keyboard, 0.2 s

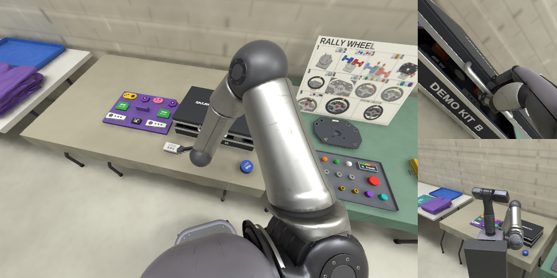R 6 554 377, 11 91 40, 24 -41 88, 0, tips 13 41 102, 18 45 105, 4 38 102, -8 35 48. Base. Head -14 57. Camera 662, 0 84 54, 100 0 0

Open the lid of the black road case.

> d4 r43 w14 thumb 1 2 -1 index 0 -1 -1 middle 0 1 2
